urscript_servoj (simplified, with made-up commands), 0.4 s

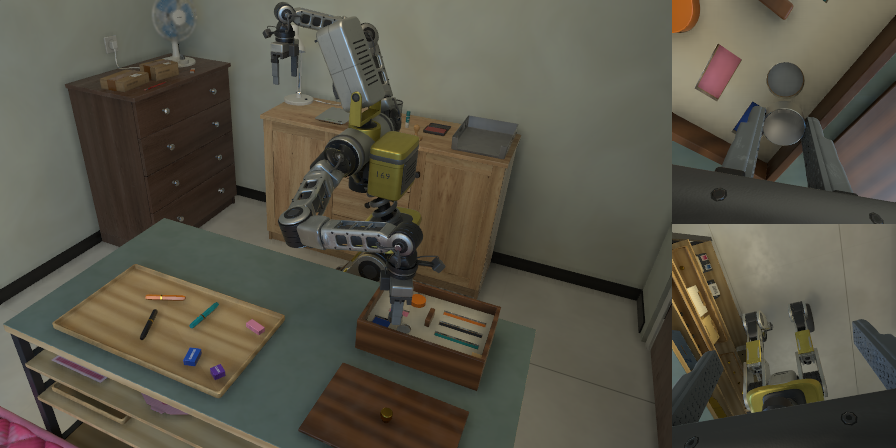R joints 156 15 -126 72 -29 103 -137, 390 -103 1246, 0 0 -100, 0 -100 0, 110. L joints 128 101 37 82 99 105 25, -290 542 943, 0 0 -100, -39 92 0, 32. Torso joints 357. Base. Camera -554 1466 1747, 36 -78 -51, -90 -44 4
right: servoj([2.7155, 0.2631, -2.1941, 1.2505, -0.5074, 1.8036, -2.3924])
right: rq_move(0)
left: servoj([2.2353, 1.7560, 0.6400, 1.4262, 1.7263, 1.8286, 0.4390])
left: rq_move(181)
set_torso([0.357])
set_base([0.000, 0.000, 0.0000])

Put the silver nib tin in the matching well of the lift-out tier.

left: servoj([2.2155, 1.8319, 0.6632, 1.4038, 1.7796, 1.8189, 0.4079])
left: rq_move(202)
